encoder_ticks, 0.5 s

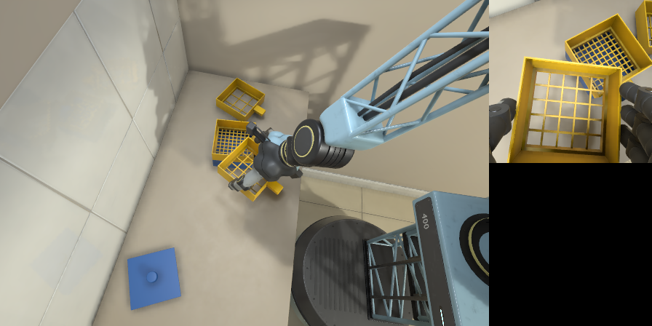R joints 26 22 13 138 63 -13 39, 582 -171 170, 40 -23 -89, -49 -87 0, 127, tips 0 -77 176, 30 68 179, 0 73 178, -30 71 178. Torso joints 523. Camera 602 145 811, 0 -44 -90, -99 -13 6
2345,2298,2194,3616,2760,1902,2497,127,0,-77,176,30,68,179,0,73,178,-30,71,178,523

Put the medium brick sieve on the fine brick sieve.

2575,2332,2292,3534,2499,2041,2416,111,0,-70,177,30,66,179,0,66,179,-30,67,179,523
